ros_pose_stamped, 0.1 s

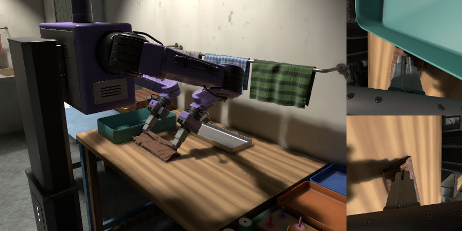R 345 -93 57, -66 0 -75, -75 1 66, 2. L 345 120 57, -66 1 -75, 75 -1 -66, 2. Base. Camera -330 -939 536, 58 75 -32, 79 -62 -1
right_pose: {position: {x: 0.3454, y: -0.0925, z: 0.0567}, orientation: {x: 0.660, y: -0.663, z: -0.249, w: 0.250}}
right_gripper: {position: 0.0024}
left_pose: {position: {x: 0.3454, y: 0.1204, z: 0.0572}, orientation: {x: -0.665, y: -0.656, z: 0.251, w: 0.252}}
left_gripper: {position: 0.0024}
base: {forward: 0.0000, left: 0.0000, turn_left: 0.000}

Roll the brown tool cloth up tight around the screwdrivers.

right_pose: {position: {x: 0.3258, y: -0.0929, z: 0.0670}, orientation: {x: 0.668, y: -0.670, z: -0.232, w: 0.228}}
right_gripper: {position: 0.0041}
left_pose: {position: {x: 0.3268, y: 0.1203, z: 0.0685}, orientation: {x: -0.673, y: -0.664, z: 0.231, w: 0.231}}
left_gripper: {position: 0.0041}
base: {forward: -0.0001, left: 0.0000, turn_left: 0.000}
